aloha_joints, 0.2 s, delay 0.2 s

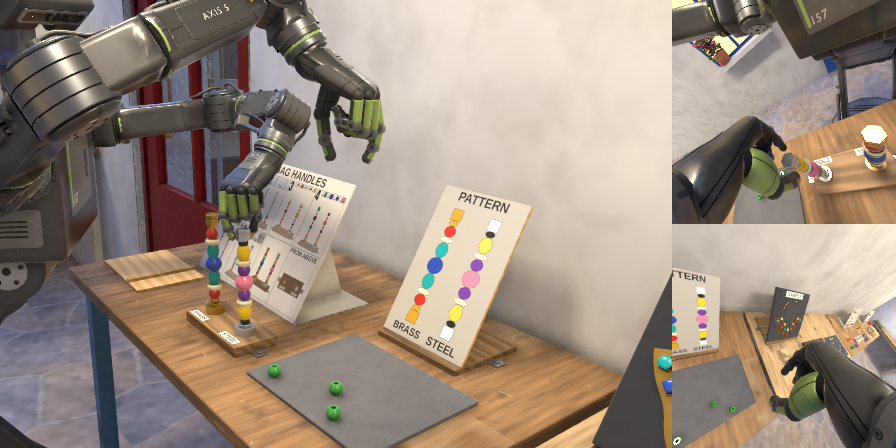R joints 132 53 -104 92 84 -91 57, 519 -328 400, -1 0 -100, 92 -39 -1, 20, tips 15 22 125, 15 72 125, 6 43 73, -10 40 66, -21 39 59. L joints 96 11 -87 82 128 -80 -68, 381 -72 222, 1 0 -100, 74 67 1, 22, tips 18 -21 124, 15 -72 125, 7 -44 67, -10 -42 59, -22 -40 53. Torso joints 380. Base. Camera 365 -1178 547, 15 95 -27, 99 -16 2
[1.676, 0.191, -1.516, 1.440, 2.242, -1.390, -1.179, 0.23, 0.018, -0.021, 0.124, 0.015, -0.072, 0.125, 0.007, -0.044, 0.067, -0.010, -0.042, 0.059, -0.022, -0.040, 0.053, 2.311, 0.931, -1.817, 1.607, 1.465, -1.580, 0.998, 0.21, 0.015, 0.022, 0.125, 0.015, 0.072, 0.125, 0.006, 0.043, 0.073, -0.010, 0.040, 0.066, -0.021, 0.039, 0.059, 0.380, 0.000, 0.000, 0.000]

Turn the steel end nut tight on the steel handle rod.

[1.796, 0.367, -1.650, 1.767, 2.024, -0.926, -0.446, 0.21, 0.016, -0.022, 0.124, 0.015, -0.071, 0.125, 0.006, -0.044, 0.073, -0.010, -0.039, 0.065, -0.021, -0.039, 0.058, 2.309, 0.934, -1.818, 1.610, 1.463, -1.577, 0.998, 0.21, 0.015, 0.022, 0.124, 0.015, 0.072, 0.125, 0.006, 0.043, 0.074, -0.010, 0.040, 0.066, -0.021, 0.039, 0.059, 0.381, 0.000, 0.000, 0.000]
